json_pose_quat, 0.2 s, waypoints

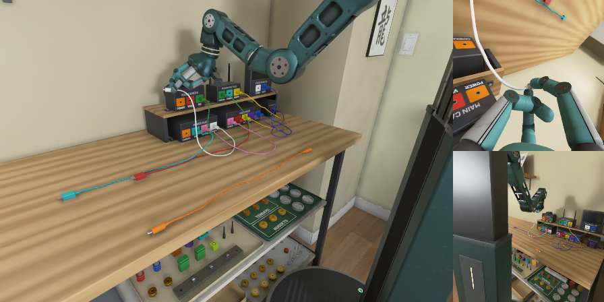R 642 3 209, 59 51 -63, 35 54 77, 20, tips 0 29 105, 11 6 151, -12 7 151. Base. Camera 136 683 370, 38 -82 -42, -90 -43 1
{"arm": {"position": [0.642, 0.003, 0.209], "rotation": [0.212, 0.300, 0.851, 0.376], "gripper": 0.020, "thumb": [0.000, 0.029, 0.105], "index": [0.011, 0.006, 0.151], "middle": [-0.012, 0.007, 0.151]}, "base": [0.000, 0.000, 0.000]}

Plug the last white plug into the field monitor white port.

{"arm": {"position": [0.594, -0.171, 0.215], "rotation": [0.306, 0.466, 0.761, 0.332], "gripper": 0.006, "thumb": [0.000, 0.029, 0.106], "index": [-0.001, 0.000, 0.143], "middle": [0.000, -0.001, 0.143]}, "base": [0.000, 0.000, 0.001]}
